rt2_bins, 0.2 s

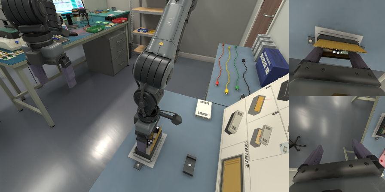R 503 48 230, 0 0 -100, 0 100 0, 94. L 535 359 36, 0 0 -100, 97 -25 0, 84. Base. Camera 849 402 493, -77 -14 -62, -18 98 1

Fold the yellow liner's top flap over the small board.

0 128 128 128 128 128 128 0 128 128 148 128 128 128 26 128 128 128
